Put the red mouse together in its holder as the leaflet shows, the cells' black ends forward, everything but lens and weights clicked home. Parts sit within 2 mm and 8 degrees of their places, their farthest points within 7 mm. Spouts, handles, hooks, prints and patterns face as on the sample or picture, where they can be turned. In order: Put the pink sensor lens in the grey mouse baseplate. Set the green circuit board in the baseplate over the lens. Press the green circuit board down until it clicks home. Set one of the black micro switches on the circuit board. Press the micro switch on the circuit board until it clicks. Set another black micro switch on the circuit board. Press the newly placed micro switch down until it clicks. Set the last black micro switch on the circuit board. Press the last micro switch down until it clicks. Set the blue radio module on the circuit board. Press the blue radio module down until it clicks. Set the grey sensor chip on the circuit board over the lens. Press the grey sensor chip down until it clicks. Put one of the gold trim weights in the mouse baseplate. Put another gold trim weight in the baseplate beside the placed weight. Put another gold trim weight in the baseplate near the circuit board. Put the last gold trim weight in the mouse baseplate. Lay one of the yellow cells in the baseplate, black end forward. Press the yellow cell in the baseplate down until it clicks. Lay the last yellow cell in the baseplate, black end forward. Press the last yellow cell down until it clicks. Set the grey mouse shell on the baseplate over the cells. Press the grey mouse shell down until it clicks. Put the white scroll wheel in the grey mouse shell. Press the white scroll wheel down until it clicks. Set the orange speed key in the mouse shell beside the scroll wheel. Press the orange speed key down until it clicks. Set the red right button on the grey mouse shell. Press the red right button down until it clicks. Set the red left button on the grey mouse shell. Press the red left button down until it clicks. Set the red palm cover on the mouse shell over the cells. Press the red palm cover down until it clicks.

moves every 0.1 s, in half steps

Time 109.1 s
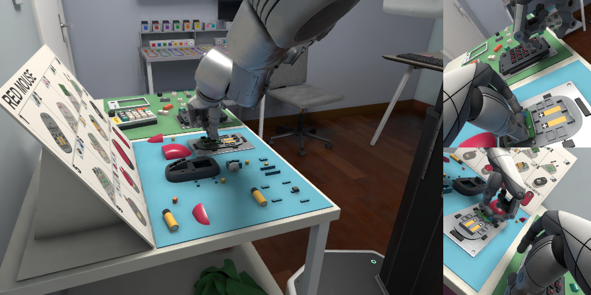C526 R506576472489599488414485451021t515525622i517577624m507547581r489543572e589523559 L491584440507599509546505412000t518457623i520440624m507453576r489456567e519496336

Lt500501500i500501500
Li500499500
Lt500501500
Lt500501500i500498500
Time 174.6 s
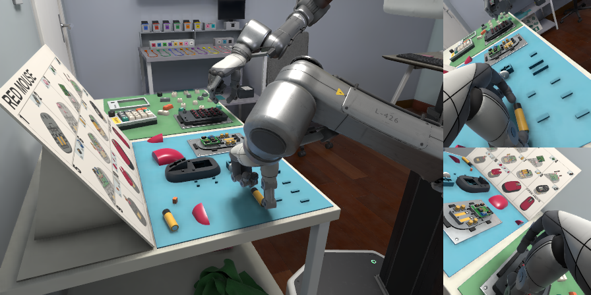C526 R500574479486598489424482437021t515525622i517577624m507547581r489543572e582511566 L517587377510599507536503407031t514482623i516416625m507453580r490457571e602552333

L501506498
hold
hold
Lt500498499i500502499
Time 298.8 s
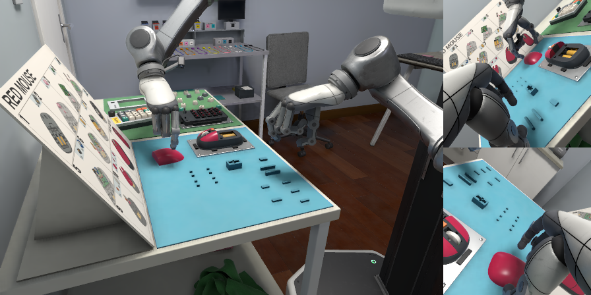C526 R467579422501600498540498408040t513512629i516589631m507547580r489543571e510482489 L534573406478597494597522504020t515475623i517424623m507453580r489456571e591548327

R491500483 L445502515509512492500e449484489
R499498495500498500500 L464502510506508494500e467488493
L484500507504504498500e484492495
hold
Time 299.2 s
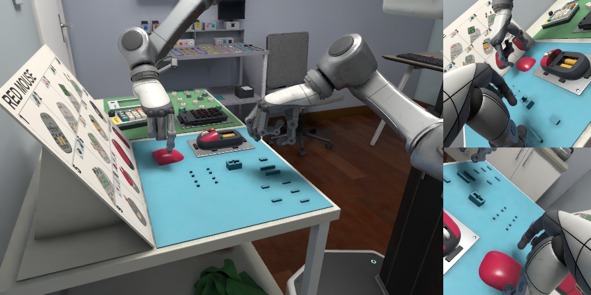C526 R465579420501600499543498410040t513512629i516589631m507547580r489543571e510484485 L525574408483599500599517499020t515475623i517424623m507453580r489456571e584546326

hold
hold
hold
hold
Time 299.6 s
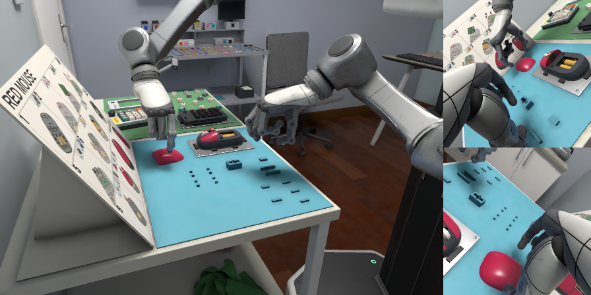C526 R465579420501600499543498410040t513512629i516589631m507547580r489543571e510485485 L525574408483598500598517499020t515475623i517424623m507453580r489456571e584546326

R503504502
R504512500500498500500
R504524500
R504530500500498500500
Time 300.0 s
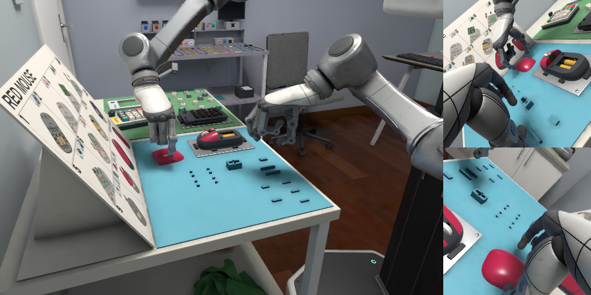C526 R465583420501600498544498410040t513512629i516589631m507547580r489543571e512488483 L525574408483598500598517499020t515475623i517424623m507453580r489456571e584546326

R503532502500498500500
R503528502
R503518502499498502500
R503508502
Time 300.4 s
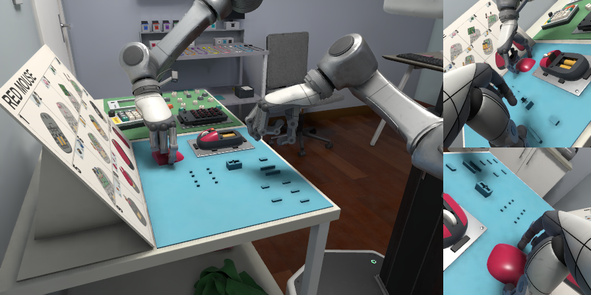C526 R465587420500600499545498411040t513512629i516589631m507547580r489543571e514495479 L525573409482598500598518499020t515475623i517424623m507453580r489456571e584546326

hold
R504508500
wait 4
Rt500499501
Rt500501499i500499498
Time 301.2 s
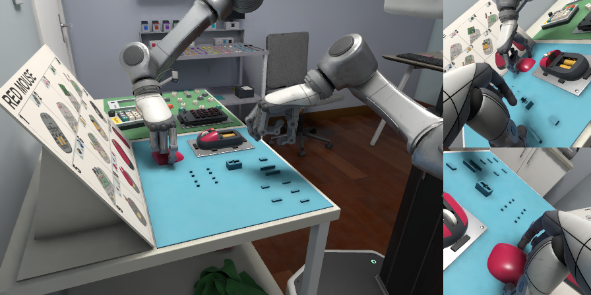C526 R465588420500600499545499411039t513513629i516589630m507547580r489543571e514495479 L525574409482598500598518499020t515475623i517424623m507453580r489456571e584546326

Rt501504495i500495495
hold
Rt501505495i500495495
Rt500502501i500499500
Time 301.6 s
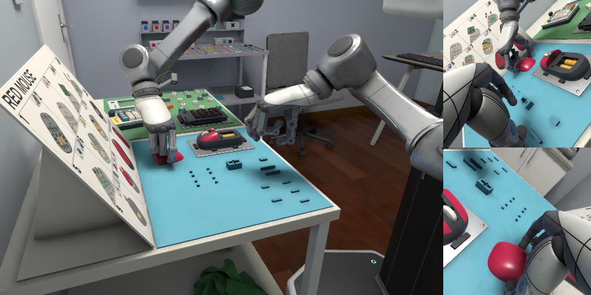C526 R465589420501600499545499411034t514516623i516585625m507547580r489543571e515496478 L525574408483598500598517499020t515475623i517424623m507453580r489456571e584546326

Rt500503503i501495501m500500497r500500498
Rt500504503r500500497
Rt500505501i501494499m500500496r500500497
Rt500505499m500500497r500500497
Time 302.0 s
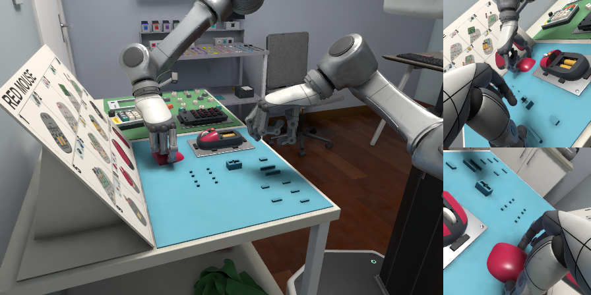C526 R465588420500600498545498411034t514516626i517584626m507547577r489543568e515496478 L525574408482598500598518499020t515475623i517424623m507453580r489456571e584546326

Rt500505499m500500497r500500497
Rt500505500i500496499m500500497r500500497
Rt500505500m500500497r500500497
R505494503
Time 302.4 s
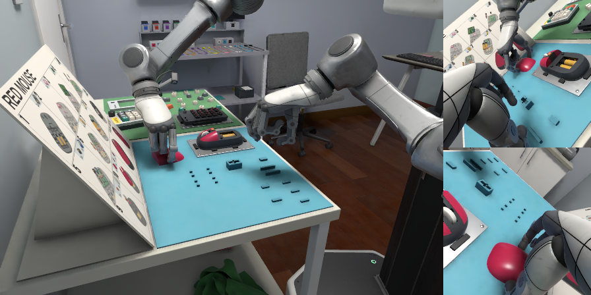C526 R465588420500600498545498411034t514516625i516584626m507547573r489543565e515496478 L525574408483598500598517499020t515475623i517424623m507453580r489456571e584546326

R505486503t500505500m500501497r500501498
R509468505500502500500
R516450509
R531438518500504500500
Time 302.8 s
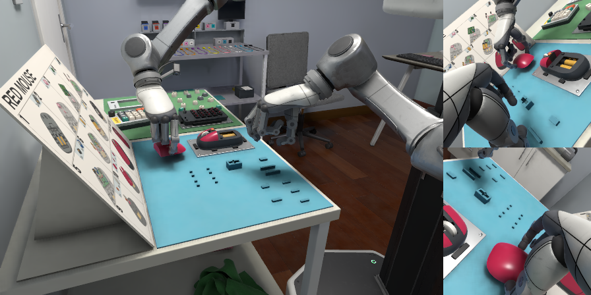C526 R467581421500600499544499410034t514516626i516584626m507548570r489544563e511487484 L525574408483598500598517499020t515475623i517424623m507453580r489456571e584546326

R545432526498506499500
R562438536498508499500
R575450541498510499500
R586468547499512497500
